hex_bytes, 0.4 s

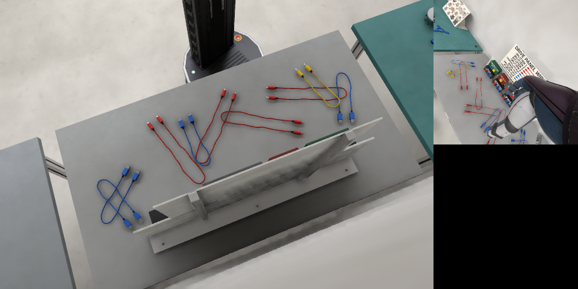R -84 657 675, 1 100 1, 66 0 -75, 47, tips 13 -2 104, 13 79 105, 5 36 63, -9 34 56, -18 33 50. Base. Camera 2058, -2 95 30, 100 2 0

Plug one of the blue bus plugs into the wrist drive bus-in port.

8C0A13C80809941759A0980187A804800792804800800800800800800800800800800800800
